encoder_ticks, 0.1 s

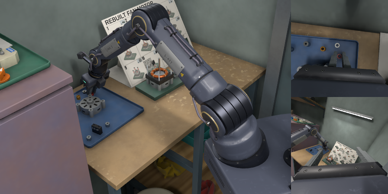R joints 11 -26 5 119 70 62 63, 349 -120 489, 55 83 -7, 78 -48 39, 110. L joints 15 51 -27 69 6 26 -1, 601 531 20, 36 24 -90, 55 -84 0, 15. Torso joints 568. Base. Camera -668 588 857, 80 -18 -58, -25 -97 -5
2170,1754,2102,3403,2850,2749,2762,110,2224,2631,1738,2836,2112,2346,2033,15,568,0,0,2048

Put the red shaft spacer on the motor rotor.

2170,1754,2102,3403,2850,2749,2761,110,2218,2626,1735,2838,2109,2349,2033,9,568,0,0,2048
